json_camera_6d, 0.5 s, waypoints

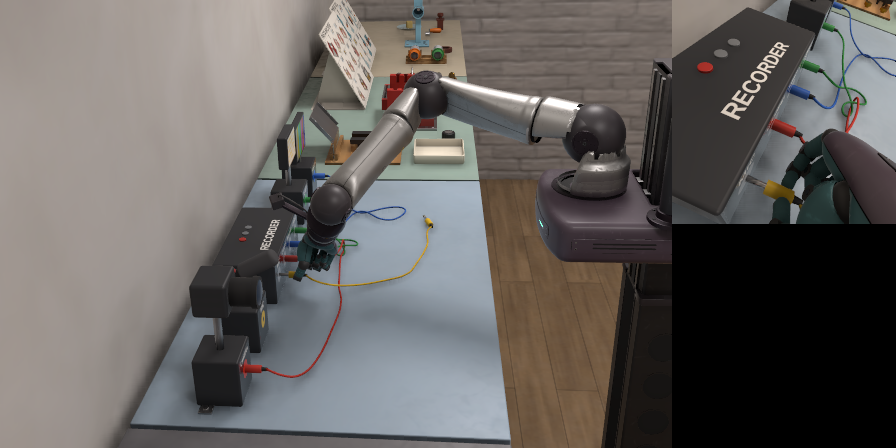R -78 115 1707, -33 90 29, 11 -27 96, 2, tips 18 34 106, 18 57 108, 6 46 62, -10 43 56, -22 42 50. Base. Camera 864, -4 -90 -42
{"arm": {"position": [-0.078, 0.115, 1.707], "rotation": [-0.938, -0.345, 0.016, 0.114, -0.265, 0.957], "gripper": 0.002, "thumb": [0.018, 0.034, 0.106], "index": [0.018, 0.057, 0.108], "middle": [0.006, 0.046, 0.062], "ring": [-0.010, 0.043, 0.056], "little": [-0.022, 0.042, 0.050]}, "base": [0.000, 0.000, 0.000]}

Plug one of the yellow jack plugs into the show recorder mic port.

{"arm": {"position": [-0.089, 0.114, 1.708], "rotation": [-0.938, -0.346, 0.015, 0.114, -0.266, 0.957], "gripper": 0.000, "thumb": [0.019, 0.045, 0.100], "index": [0.021, 0.045, 0.101], "middle": [0.006, 0.046, 0.062], "ring": [-0.010, 0.043, 0.056], "little": [-0.022, 0.041, 0.051]}, "base": [0.000, 0.000, 0.000]}
